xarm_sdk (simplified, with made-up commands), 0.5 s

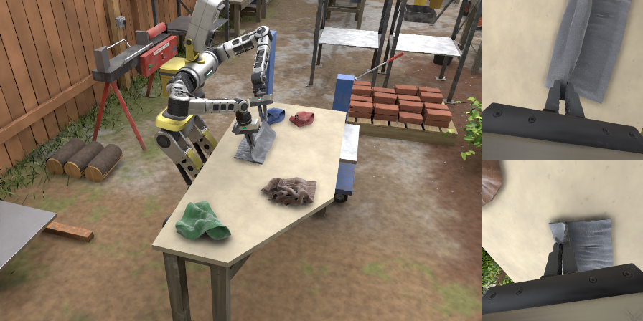R 421 -253 857, 26 11 -96, -96 -1 -27, 5. L 411 -7 862, 27 -31 -91, -96 -7 -27, 11. Base. Camera 831 -1738 1803, -25 79 -56, 95 30 1
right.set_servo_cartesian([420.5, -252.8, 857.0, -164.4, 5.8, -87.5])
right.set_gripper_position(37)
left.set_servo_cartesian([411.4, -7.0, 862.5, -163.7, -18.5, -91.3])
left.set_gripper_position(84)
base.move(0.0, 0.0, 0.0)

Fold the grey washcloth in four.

right.set_servo_cartesian([379.9, -249.6, 826.2, -159.2, 5.9, -87.3])
right.set_gripper_position(33)
left.set_servo_cartesian([368.6, -5.7, 829.4, -159.2, -16.0, -91.7])
left.set_gripper_position(64)
